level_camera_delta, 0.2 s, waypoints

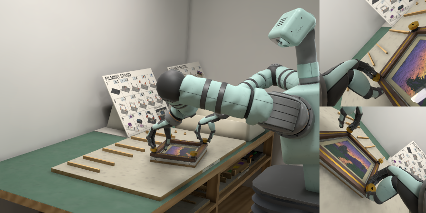R 200 493 1750, 0 100 0, -92 0 39, 17, tips 8 25 103, 20 52 104, 5 58 105. L 17 482 1600, -2 100 1, 90 2 -43, 34, tips 12 -16 105, 20 -63 105, 6 -62 105. Base. Camera 560, 1 20 98, 100 -4 0

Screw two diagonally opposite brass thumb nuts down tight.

R500502503501514499485t508530486i498488495m499481492 L500509499499500497504t500500500i501497500m500497502 B500500500
